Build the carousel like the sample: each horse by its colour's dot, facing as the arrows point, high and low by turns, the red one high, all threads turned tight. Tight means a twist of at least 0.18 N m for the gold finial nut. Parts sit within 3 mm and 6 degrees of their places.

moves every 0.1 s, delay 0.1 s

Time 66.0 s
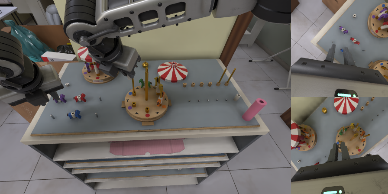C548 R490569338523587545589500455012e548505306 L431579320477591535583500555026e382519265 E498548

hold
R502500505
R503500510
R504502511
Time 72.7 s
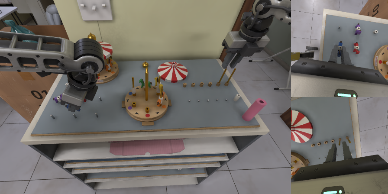C548 R579579363499599517600500506020e610518289 L445588322450587505511500599012e407524294 E498548

L537478515500548500500
L538483514500550500500
L537485514500551500500
L537486513500551499500e494489494
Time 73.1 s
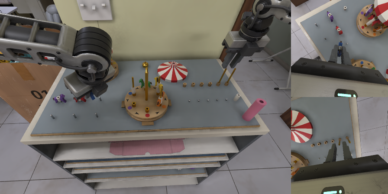C548 R579579363499599517600500506020e610518289 L460579328465587536572501569012e410516295 E498548

L538486512500551499500e490489492
L540487511500551500500
L541487512500550500500
L540488511500544500500
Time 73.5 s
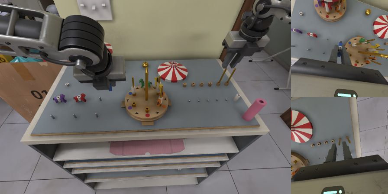C548 R579579363499599517600500506020e610518289 L479572334504587550600500492012e407512292 E498548

L537491509500536500500
L528496507500524500500e508500505
L516500506500513499500e506498503
L507501504e503500502
